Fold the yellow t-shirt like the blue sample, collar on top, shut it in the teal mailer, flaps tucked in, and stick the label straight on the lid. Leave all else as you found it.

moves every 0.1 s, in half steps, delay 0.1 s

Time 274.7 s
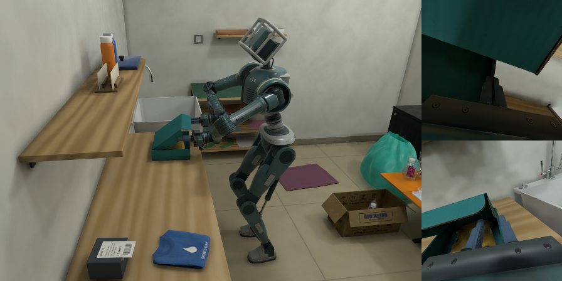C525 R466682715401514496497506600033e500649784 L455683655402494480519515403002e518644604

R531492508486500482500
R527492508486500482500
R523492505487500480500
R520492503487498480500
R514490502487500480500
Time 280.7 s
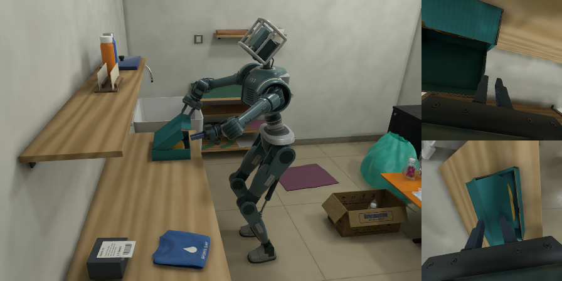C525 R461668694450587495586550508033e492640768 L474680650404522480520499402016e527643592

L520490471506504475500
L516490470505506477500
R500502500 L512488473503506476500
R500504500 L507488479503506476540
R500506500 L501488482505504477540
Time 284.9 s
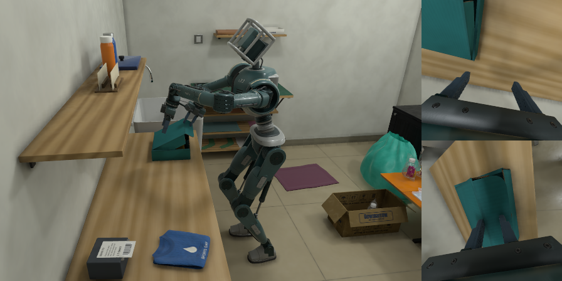C525 R466679694450587495586550508033e479649768 L440659631466594495514500401090e514608582

R518502503 B510500500
R514502502 B508500500
R510502501 B505500500
R506500501 B503500500
hold
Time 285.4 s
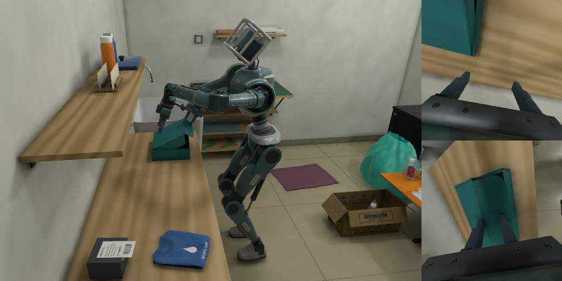C525 R465679694450587495586550508033e475650766 L435659630466594495514500401090e509608582

hold
hold
R500500500 L489506521501500496510
L476514543501502490500
L467520562502502486500
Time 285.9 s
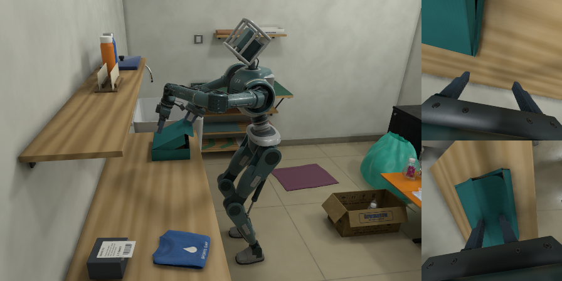C525 R466679694450587495586550508033e474650766 L434660632467594496514500401096e508608583

L464522568502502486500
L461524573502504486500
L459526575500504488500
L462526571499502490500e456512585
L466528566501500494500e465512578
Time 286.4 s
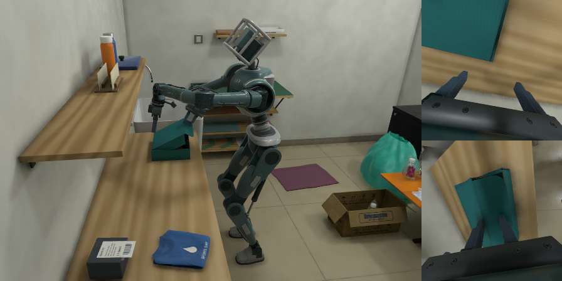C525 R465679694450587495586550508033e474650766 L424666650480598497511500401100e492611603

L469528558e472516569
L474532553e479518560
L477538551
L477540551
L477542549
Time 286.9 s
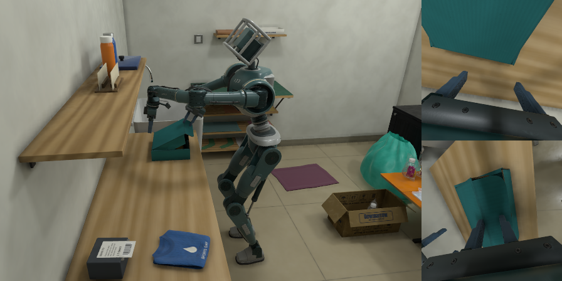C525 R465679694450587495586550508033e474650766 L416674666483598498511500401100e485616622

L479542546
L482540542
L482536540
L485532534
L488526529
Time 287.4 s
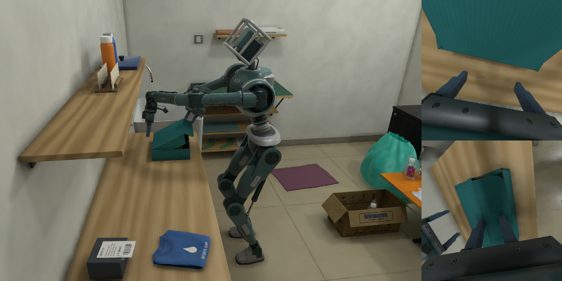C525 R465679694450587495586550508033e474650766 L410686679483598498511500401100e483624640

L492516517
hold
hold
hold
hold
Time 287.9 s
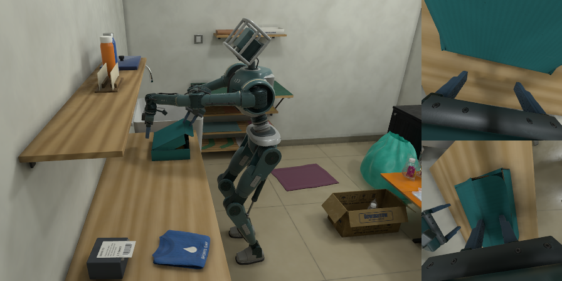C525 R465679694450587495586550508033e474650766 L409689683482598498511500401100e484627649

hold
hold
L502512502
L501526504
L501536506
L501536506500502500500
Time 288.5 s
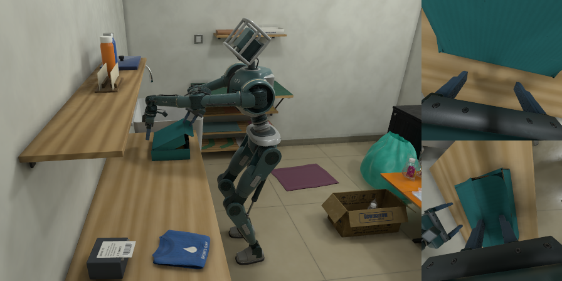C525 R465679694450587495586550508033e474650766 L409693683483598498511500401100e484628649

L503536507
L503532507500500500500
L505524505
L506518503
L508516501
